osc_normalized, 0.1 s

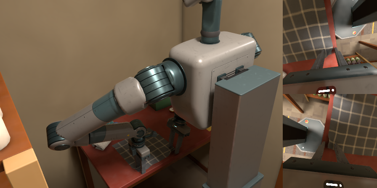R 271 -15 16, 2 23 -97, 100 3 3, 42. L 270 208 14, 3 0 -100, -100 4 -3, 41. Base. Camera -520 660 980, 73 -46 -50, -56 -82 -7

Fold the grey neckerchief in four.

[0.000, 0.000, 0.000, 0.000, 0.000, 0.000, 0.35, 0.000, 0.000, 0.000, 0.000, 0.000, 0.000, 0.36, 0.000, 0.000, 0.000]
